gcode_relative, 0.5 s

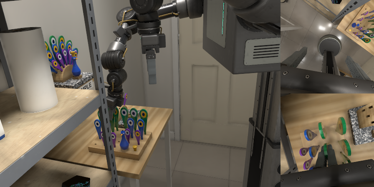R 556 -192 134, 26 -10 -96, -35 -94 0, 5. L 362 139 440, 0 0 -100, 0 -100 0, 110. Base. Camera 382 836 663, 2 -93 -38, -100 1 -8

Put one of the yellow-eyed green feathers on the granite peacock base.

T1 G91 G1 X0.7 Y-3.5 Z61.1 A0.9 B0.4 C-3.2 S0.3
